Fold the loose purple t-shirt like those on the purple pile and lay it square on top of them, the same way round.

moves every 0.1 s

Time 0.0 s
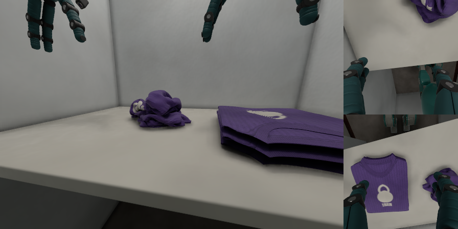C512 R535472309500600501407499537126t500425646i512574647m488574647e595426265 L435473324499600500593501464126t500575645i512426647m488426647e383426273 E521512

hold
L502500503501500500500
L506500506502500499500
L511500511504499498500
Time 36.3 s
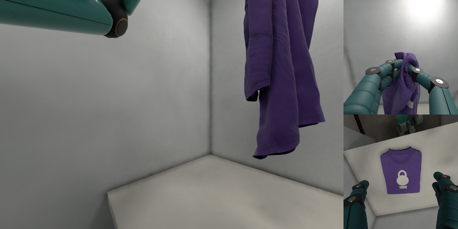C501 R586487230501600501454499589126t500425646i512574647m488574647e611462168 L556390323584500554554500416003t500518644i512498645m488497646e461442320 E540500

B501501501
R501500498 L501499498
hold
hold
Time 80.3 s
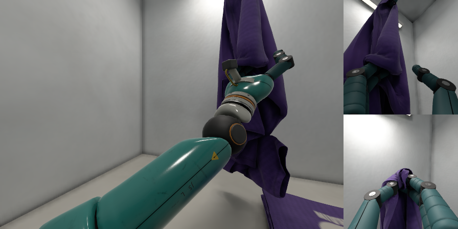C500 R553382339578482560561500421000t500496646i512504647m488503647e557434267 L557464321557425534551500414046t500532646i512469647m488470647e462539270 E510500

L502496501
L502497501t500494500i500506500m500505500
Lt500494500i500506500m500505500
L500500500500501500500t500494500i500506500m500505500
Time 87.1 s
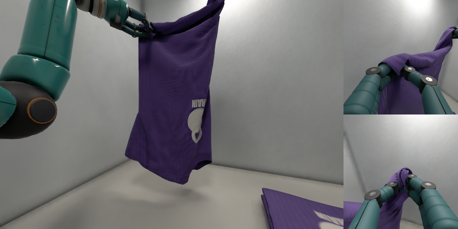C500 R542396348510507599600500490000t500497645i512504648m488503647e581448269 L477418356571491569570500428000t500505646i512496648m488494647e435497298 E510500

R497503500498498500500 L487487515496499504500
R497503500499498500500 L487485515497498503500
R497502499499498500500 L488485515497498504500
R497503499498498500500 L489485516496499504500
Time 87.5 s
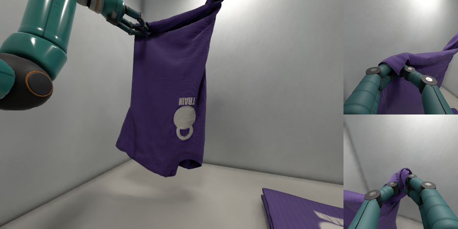C500 R540397348507509599600500493000t500497645i512504648m488503647e581448269 L472412363570499571571500430000t500505646i512496648m488494647e431485299 E510500

R497502499498498500500 L490484517496499504500
R497502499498498501500 L490485517497498504500
R497503499498498501500 L490485517497498504500
R498502499498498500500 L490485517496498503500
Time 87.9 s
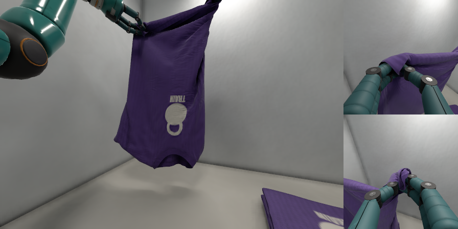C500 R539399348504512599600500496000t500497645i512504648m488503647e580448269 L467406370569507572572500431000t500505646i512496648m488494647e429471299 E510500

R498502499499498500500 L491486515497498503500
R498501499499498500500 L493488513498499503500
R498502500 L494491510498499502500
R499500499499499500500 L496493506498499501500
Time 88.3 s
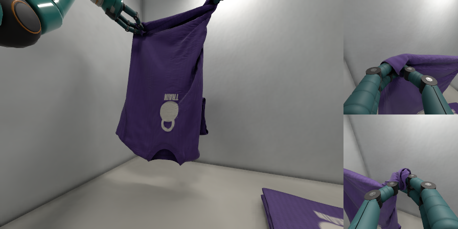C500 R538399348501514599600500499000t500497645i512504648m488503647e580449269 L464400376567513573573500432000t500505646i512496648m488494647e428459297 E510500

L498497503499499501500
hold
R500500500
hold
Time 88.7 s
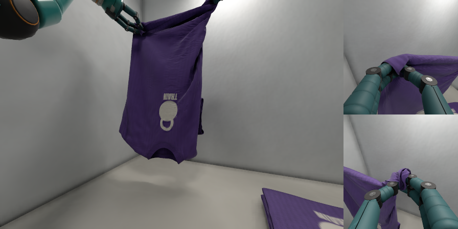C500 R538399348500515599600500499000t500497645i512504648m488503647e580449269 L463400377567514573574500433000t500505646i512496648m488494647e428456296 E510500

hold
hold
hold
hold
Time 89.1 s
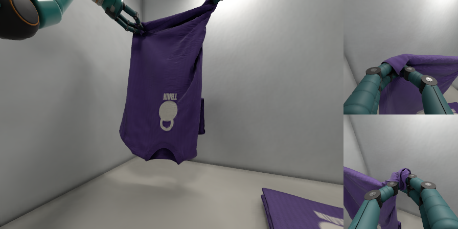C500 R538399348501514599600500499000t500497645i512504648m488503647e580449269 L463400377567514573574500433000t500505646i512496648m488494647e428456296 E510500

hold
hold
hold
hold
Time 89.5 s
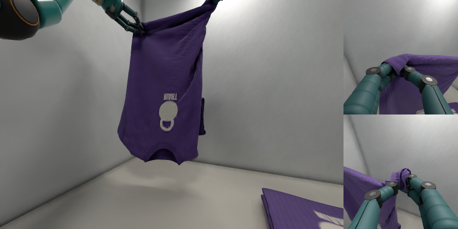C500 R538399348501515599600500499000t500497645i512504648m488503647e580449269 L463400377567514573574500433000t500505646i512496648m488494647e428456296 E510500

hold
hold
hold
hold
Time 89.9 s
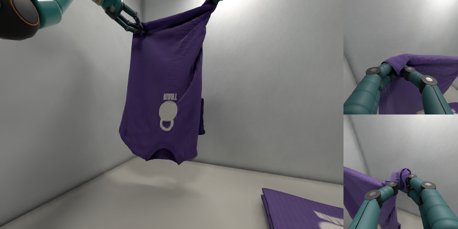C500 R538399348500515599600500499000t500497645i512504648m488503647e580449269 L463400377567514573574500433000t500505646i512496648m488494647e428456296 E510500

hold
hold
hold
hold
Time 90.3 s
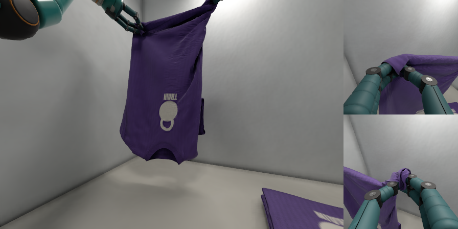C500 R538399348501515599600500499000t500497645i512504648m488503647e580449269 L463400377567514573574500433000t500505646i512496648m488494647e428456296 E510500

hold
hold
hold
hold
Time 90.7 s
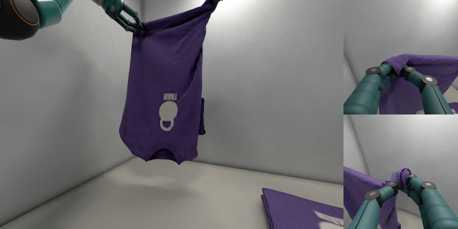C500 R538399348501515599600500499000t500497645i512504648m488503647e580449269 L463400377567514573574500433000t500505646i512496648m488494647e428456296 E510500

hold
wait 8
B504499499
B516497498
B532494496
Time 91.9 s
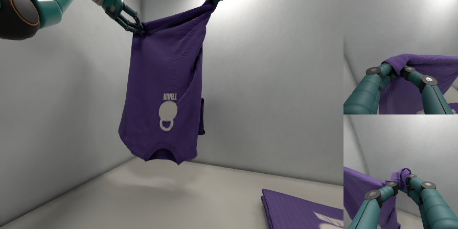C500 R538399348501514599600500499000t500497645i512504648m488503647e581449271 L464399377567514573574500433000t500505646i512496648m488494647e429457298 E510500

B544492494
B550491493
B548491493
B540492494
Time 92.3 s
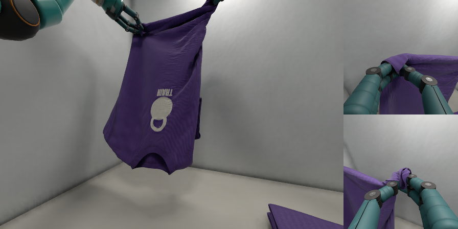C500 R541397351500515599600500500000t500497645i512504648m488503647e584446272 L467397380566515574575500433000t500505646i512496648m488494647e432453297 E510500

B525495496
hold
hold
hold
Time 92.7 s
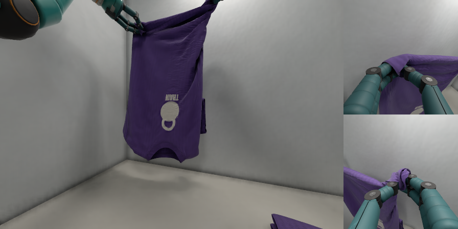C500 R538399347501515599600500499000t500497645i512504648m488503647e580448269 L463399377567514573574500433000t500505646i512496648m488494647e428456296 E510500

hold
hold
hold
hold
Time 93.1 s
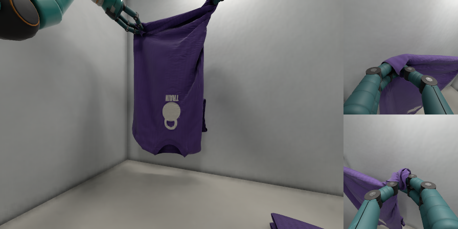C500 R538400348501515599600500499000t500497645i512504648m488503647e580449269 L463400378567514573574500433000t500505646i512496648m488494647e428457297 E510500

hold
hold
hold
R500500501 L501500501
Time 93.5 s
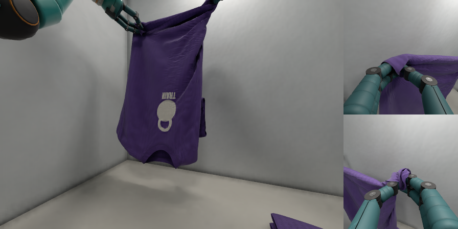C500 R538400348501514599600500499000t500497645i512504648m488503647e580449270 L463400377567514573574500433000t500505646i512496648m488494647e428457297 E510500

hold
hold
L499500499
hold
